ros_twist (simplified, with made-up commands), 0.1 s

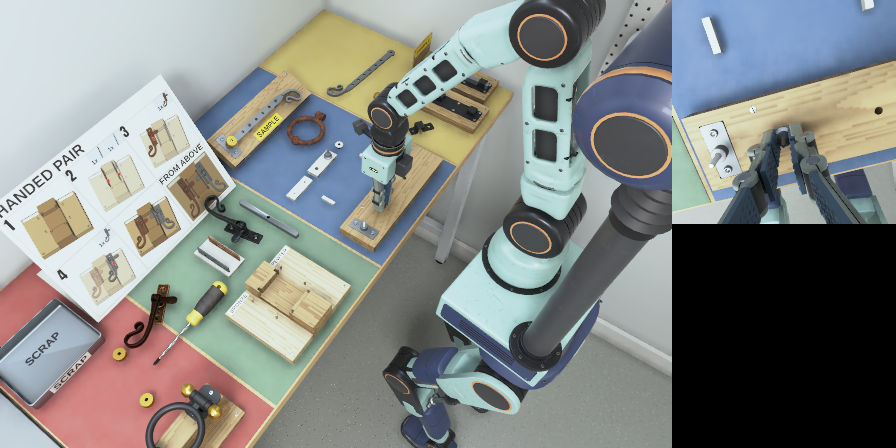R 344 30 48, 0 0 -100, 11 -99 0, 13. Base. Camera -68 633 1045, 37 -41 -83, -74 -67 -1

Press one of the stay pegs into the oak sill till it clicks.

twist: {linear: {x: -0.005, y: 0.007, z: -0.033}, angular: {x: 0.00, y: 0.00, z: 0.00}}
gripper: {position: 0.000}
cmd_vel: {linear: {x: 0.000, y: 0.000}, angular: {z: 0.00}}
